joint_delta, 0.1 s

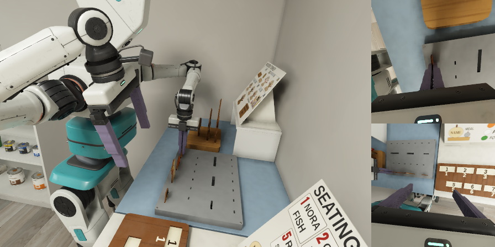R joints 133 83 -92 125 -57 102 -129, 314 -294 280, 17 25 -95, 3 -97 -25, 128. L joints 95 40 -106 126 -95 78 1, 338 134 24, 0 0 -100, 100 7 0, 3. Torso joints 381. Base. Camera 529 -724 531, -19 90 -39, 97 24 7

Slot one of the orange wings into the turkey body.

L517504516505523515496497 B500500500
